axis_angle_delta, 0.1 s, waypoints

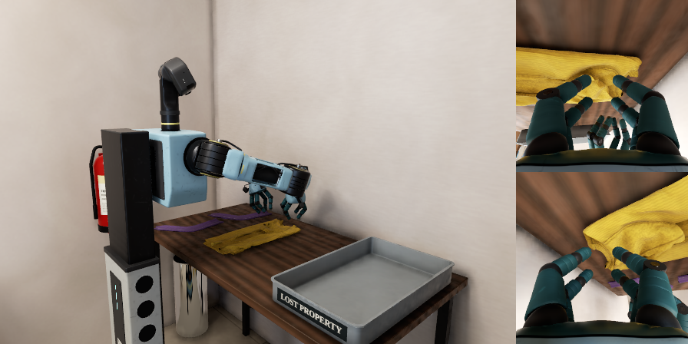R 601 -46 90, 21 35 -91, -89 45 -3, 27, tips 19 -22 131, 19 22 131, -19 22 131, -19 -22 131. L 556 97 89, 14 -38 -92, 99 12 10, 28, tips 19 22 131, 19 -22 131, -19 -22 131, -19 22 131. Base. Camera -483 -1104 562, 63 75 -18, 77 -64 0

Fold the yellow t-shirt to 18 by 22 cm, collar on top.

right position: 0.1 -0.3 -1.0; rotation: 0.11 -0.19 0.98 6.9; gripper: 2.7; index: 0.0 0.0 -0.1; middle: 0.0 0.0 0.0; ring: 0.0 0.0 0.0
left position: 5.0 -1.0 -1.0; rotation: -0.20 0.16 0.97 13.3; index: 0.0 0.0 0.0; middle: 0.0 0.0 0.0; ring: 0.0 0.0 0.0
base: 0.0 0.0 0.0
